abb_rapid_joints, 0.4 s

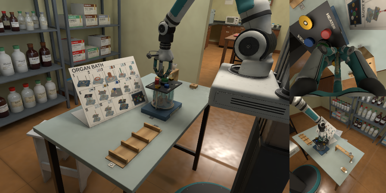R joints 21 20 124 0 36 68, 463 -152 199, 0 0 -100, 3 -100 0, 16, tips 0 -16 146, 15 -4 147, 9 13 147, -10 13 146, -15 -5 147. Torso joints 771. Base. Camera 117 830 552, 38 -82 -43, -90 -44 5
MoveAbsJ [20.8,20.4,123.6,0.0,35.8,67.6], vmax, fine, tool0;
g_MoveTo 16.0;
Set_thumb [0.0,-16.4,146.5];
Set_index [14.9,-4.5,147.3];
Set_middle [8.7,13.0,147.4];
Set_ring [-9.7,12.6,146.3];
Set_little [-15.2,-4.8,146.6];
Set_torso [771.4];
Set_base [0.0,0.0,0.0];

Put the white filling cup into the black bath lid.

MoveAbsJ [20.8,19.1,123.6,0.0,37.2,67.5], vmax, fine, tool0;
g_MoveTo 16.6;
Set_thumb [0.0,-15.9,147.0];
Set_index [15.1,-4.5,146.9];
Set_middle [9.2,13.5,146.4];
Set_ring [-10.4,13.9,146.5];
Set_little [-16.4,-5.3,146.9];
